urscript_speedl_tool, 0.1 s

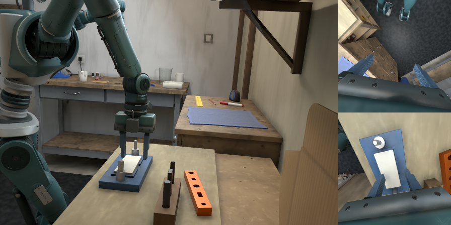R -85 322 799, 0 100 -4, 99 0 -10, 54. L -243 58 1380, 0 100 0, -56 0 83, 110. Base. Camera 409, 1 23 97, 100 -5 0

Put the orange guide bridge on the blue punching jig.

speedl(in_tool([-0.060, 0.210, -0.031, 0.04, 0.05, -0.25]), a=5) # right
rq_move(130) # right
speedl(in_tool([0.000, 0.000, 0.000, 0.00, 0.00, 0.00]), a=5) # left
rq_move(0) # left
set_base([0.000, 0.000, 0.00])
